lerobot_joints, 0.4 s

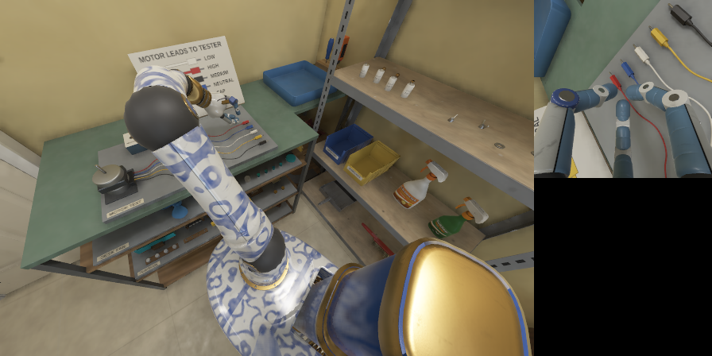R joints -6 27 -39 92 -29 59 -94, 452 -348 109, -17 -65 -74, 13 73 -68, 12, tips 0 -16 144, 11 6 143, -11 6 143. Torso joints 387. Camera -17 92 551, 34 -48 -81, -82 -58 0
{"j1.pos": -6.1, "j2.pos": 26.9, "j3.pos": -39.4, "j4.pos": 91.8, "j5.pos": -28.9, "j6.pos": 58.9, "j7.pos": -93.9, "grip.pos": 8, "thumb_x.pos": 0.0, "thumb_y.pos": -16.1, "thumb_z.pos": 144.3, "index_x.pos": 11.0, "index_y.pos": 6.3, "index_z.pos": 143.1, "middle_x.pos": -11.0, "middle_y.pos": 6.4, "middle_z.pos": 143.1, "t1.pos": 386.6}

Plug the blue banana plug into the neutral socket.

{"j1.pos": -1.5, "j2.pos": 35.1, "j3.pos": -39.4, "j4.pos": 84.8, "j5.pos": -22.5, "j6.pos": 62.7, "j7.pos": -87.0, "grip.pos": 17, "thumb_x.pos": 0.0, "thumb_y.pos": -20.2, "thumb_z.pos": 146.3, "index_x.pos": 17.9, "index_y.pos": 10.7, "index_z.pos": 146.9, "middle_x.pos": -17.9, "middle_y.pos": 10.7, "middle_z.pos": 146.9, "t1.pos": 386.8}
